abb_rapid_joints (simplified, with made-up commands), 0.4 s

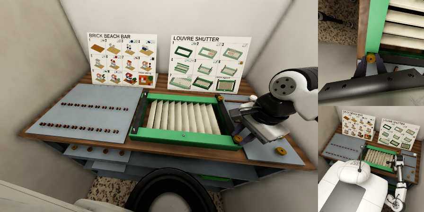R joints 111 110 -67 128 120 -95 84, 493 -218 890, 1 0 -100, 88 47 0, 25. Torso joints 448. Base. Camera 249 18 1241, 68 16 -72, 22 -97 0
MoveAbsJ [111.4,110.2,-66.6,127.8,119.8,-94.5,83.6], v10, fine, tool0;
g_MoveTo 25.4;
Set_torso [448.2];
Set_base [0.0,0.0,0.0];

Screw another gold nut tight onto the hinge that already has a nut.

MoveAbsJ [111.5,110.4,-66.7,127.8,119.9,-94.3,84.8], v10, fine, tool0;
g_MoveTo 37.3;
